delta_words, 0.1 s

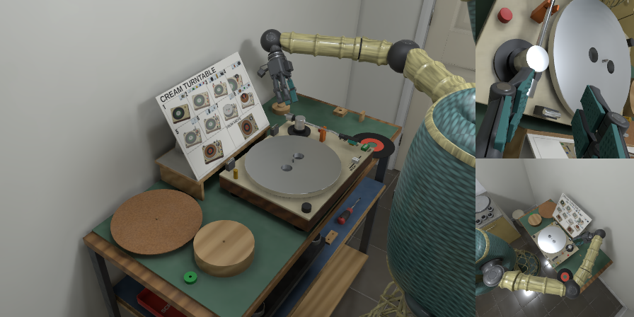R 172 821 1457, 23 68 -69, -53 -51 -68, 53. Base. Camera 1042, -1 60 80, 100 1 0

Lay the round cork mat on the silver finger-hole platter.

R away 1 tipaway 0 B500500500
